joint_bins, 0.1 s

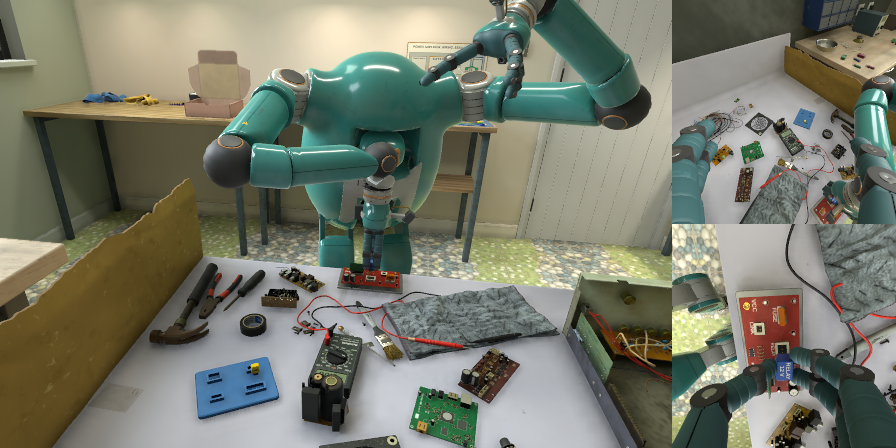R joints 92 44 -79 131 -109 90 -57, 315 -57 67, 2 -2 -100, 97 -26 2, 9, tips 0 -13 145, 12 13 146, -12 13 146. L joints 97 63 -20 127 -94 80 -59, 458 44 468, 50 -66 -56, -81 -58 -3, 126, tips 0 75 145, 12 -74 147, -12 -74 147. Torso joints 400. Base. Camera 1112 -247 525, -90 12 -41, 12 99 2

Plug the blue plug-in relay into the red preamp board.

127 128 126 129 124 125 121 0 128 128 128 128 128 128 128 128 128 128 128 128 128 128 128 128 255 128 128 128 128 128 128 128 128 128 128 128 128 128
